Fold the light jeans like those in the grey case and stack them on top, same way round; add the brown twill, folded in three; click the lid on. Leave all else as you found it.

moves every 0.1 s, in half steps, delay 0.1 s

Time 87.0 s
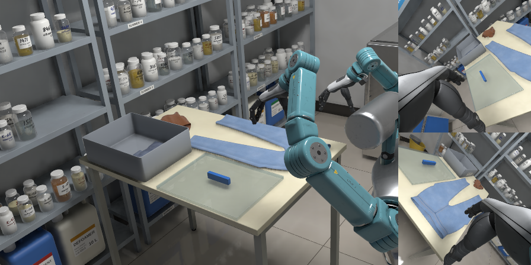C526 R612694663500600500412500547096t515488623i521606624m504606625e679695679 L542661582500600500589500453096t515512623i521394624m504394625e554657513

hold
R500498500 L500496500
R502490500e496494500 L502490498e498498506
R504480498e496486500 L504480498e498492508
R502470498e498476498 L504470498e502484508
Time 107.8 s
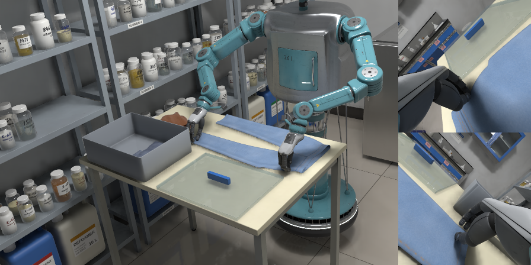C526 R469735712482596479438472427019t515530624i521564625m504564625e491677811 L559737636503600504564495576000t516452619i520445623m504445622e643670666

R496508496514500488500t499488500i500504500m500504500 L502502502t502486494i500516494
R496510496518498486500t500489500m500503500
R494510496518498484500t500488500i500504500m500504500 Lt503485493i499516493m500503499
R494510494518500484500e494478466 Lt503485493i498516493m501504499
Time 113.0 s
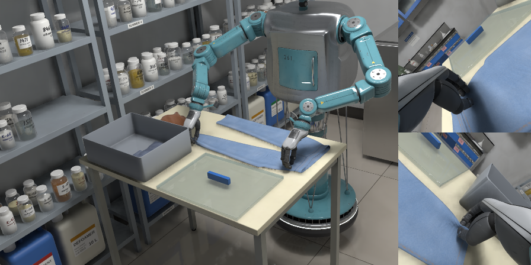C526 R469737711503600504435505424001t517542620i521556622m504560623e489670799 L562736641495600494564508576015t515465623i521435625m504435625e652673667

R504502504t501512496 L504506506500500502500t500497500m500501500
R504502504t501515494i499487496m500496499 L506506506t501488497i500508497m500503498
R504502504t502517493i499485495m500495499 L506506504t502479492i499513495m500506497
R504502504 L504504504498500500500t503477490i499515494m500508497
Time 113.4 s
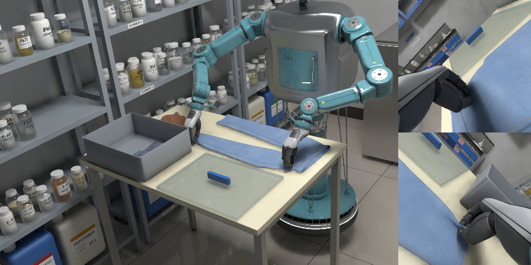C526 R470737712503600504435505424000t516543621i520556624m504556622e489670800 L563737642494600494564509576004t516459622i521441624m504438624e653673668

R502504506t502518492i500484494m500496499 L502502504
R502504506t502520491i500483493m500496499 L504502504i500511496m500504499
R502504504i499483493m500495499 Lt503487494i500513495m500504499
R502504502t502520491 L502502502500500502500t500513506i500495503m500496503
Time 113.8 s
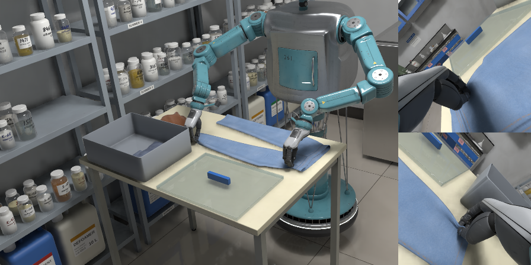C526 R470737713503600504435505424000t516543621i523554624m504554622e489670801 L564737643494600493564509576000t515450619i521444623m504444622e654674668

Rt502520491i496483493 Lt500509506i500499502m500500503
Rm501496498 Lt500506504i500500501m500501502
R498504502t504521490i500482492m501495498 Lt500501502i500503501m500503501
Rt505522490 L500504500t500499501i500504500m500505500
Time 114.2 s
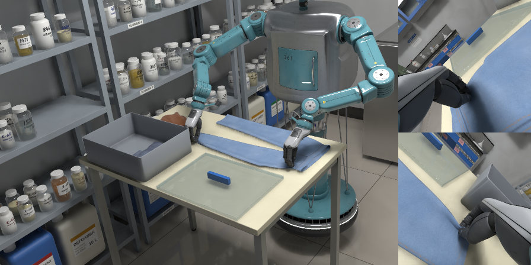C526 R471737713503600503436505424000t513543622i517555625m504553623e489670801 L564737643493599492564510576000t515455623i521443625m504444625e655674668

Li500504500m500505500
Lt500498501i500506500m500506500
Ri502481492 Lm500506499
Lt500502500i499503499m500499499
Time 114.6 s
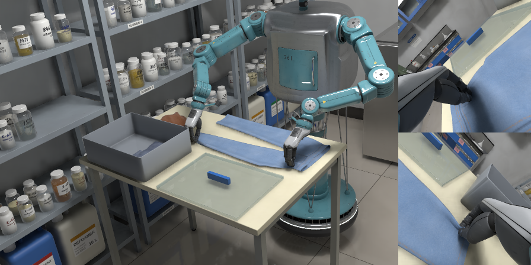C526 R470737713503600504435505424000t514543622i519555625m504553623e489670801 L564736643493599492564511576000t515455625i522446627m504449626e655674668

L500500502t501513499i500494499m500492499
Rt504523489m500493497 L500492502t501509499i500498499m501498499
L500486500498500500500t501510499i500498499m501497500
L500482498t500507499i500499499m500498500
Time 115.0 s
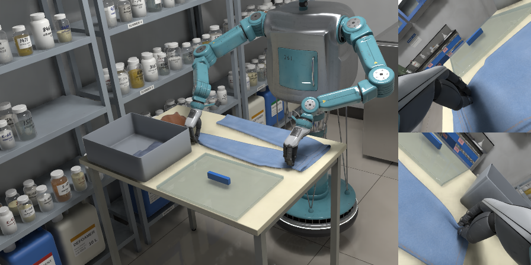C526 R470737713503600504435505424000t515542622i523553625m504553623e489670801 L564735643493599492564510576004t515463624i522443626m504444625e655673668

L502488494502500498500t500507500i500493500m500492500
L504494488t500502500i500496500m500496500e498484492
L506498480504500496500t500505501i500492501m500492501e498484492
L510498472506500494500t500502500i500497500m500496500
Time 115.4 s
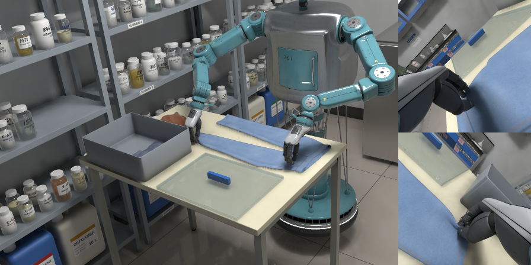C526 R470737713503600504435505424000t515542622i523553625m504553623e489670801 L565733642494600493564509576015t515469624i521439625m504439625e655671667

L512500468510500492500t500508500i500492500m500492500
L514500466510500492500t500507500i500493500m500493500
L512500468510500492500
L512498470508500492500
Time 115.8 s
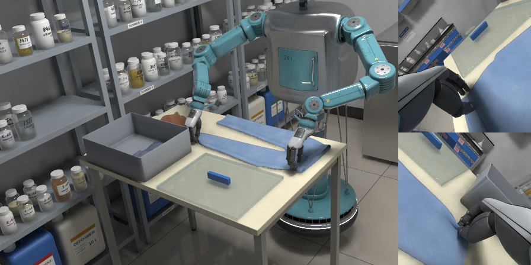C526 R470737713503600504435505424000t515542622i523553625m504553623e489670801 L568733635500600501565499576032t515476624i521430626m504430625e654668665

L508500476506500494500
L506500482
L502500492502500498500
hold
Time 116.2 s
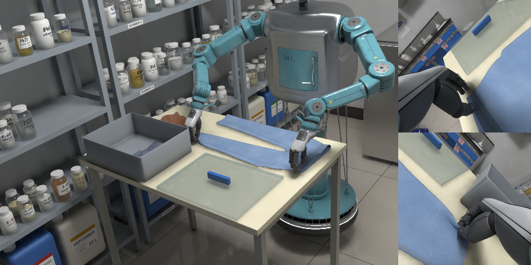C526 R470737713503600504435505424000t515542622i523553625m504553623e489670801 L570733631503600504564495576033t515477624i522429626m504429625e654667665

L500500500
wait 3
L500504500
L498508500
L498512500
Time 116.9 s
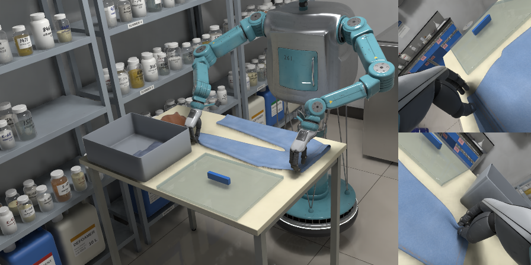C526 R470737713503600504435505424000t515542622i523553625m504553623e489670801 L570733631504600504564495576033t515477624i522429626m504429625e653667665

L496516500
L496518500
L496516500
L498512500
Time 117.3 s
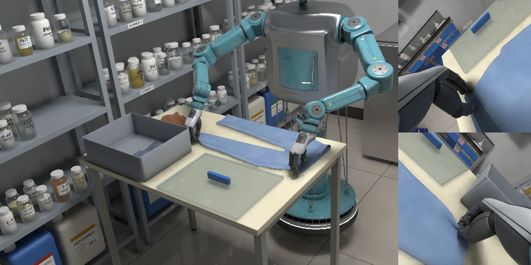C526 R470737713503600504435505424000t515542622i523553625m504553623e489670801 L569736631504600504564494576033t515477624i522429626m504429625e652668665

L498510500
hold
L500510502t500498500i499500500m500502500
Lt500496500i500502500m500501500
L502510504t501491499i500505499m500503499
L504510504t502483497i500510498m500505499
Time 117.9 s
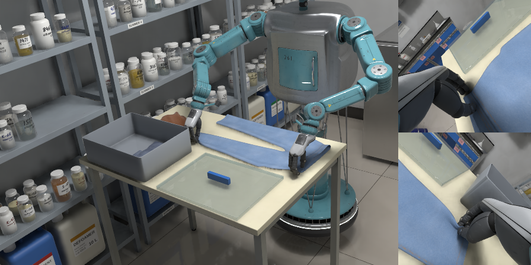C526 R470737713503600504435505424000t515543622i523553625m504553623e489670801 L569737631503600504564495576032t514477624i521431625m504430625e652669666

L506510504t502482496i500510498m500506499
L504508504t503477493i499513496m500508498
L504508504t503478492i499513496m500508498
L504506502t502484494m500507498
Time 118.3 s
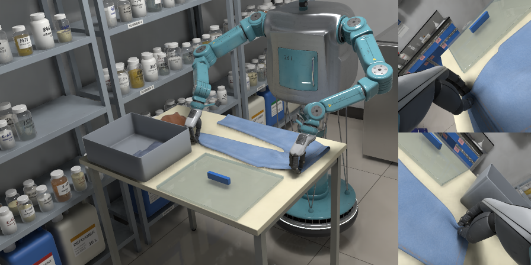C526 R470737713503600504435505424000t515542622i523553625m504553623e489670801 L569737632504600504564495576005t516460621i520442623m504438624e652669666

L504504502i500510497m500505499
L504504504m500504499
L506504504t502486494i500513496m500505499
L506504504t502484493i499514495m500506498
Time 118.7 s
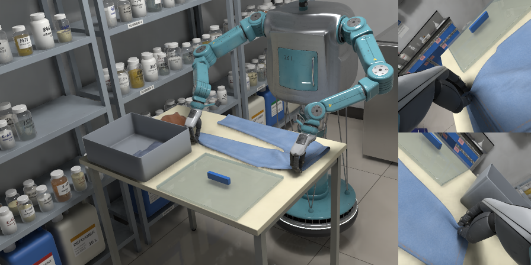C526 R470737713503600504435505424000t515542622i523553625m504553623e489670801 L570737632503600504565495576001t516458620i521442623m504441623e653669666

L506504504t502483493i499515495
L506506504t502481492i499515494m500506498
L506506504i500516494
L506506504m501506498
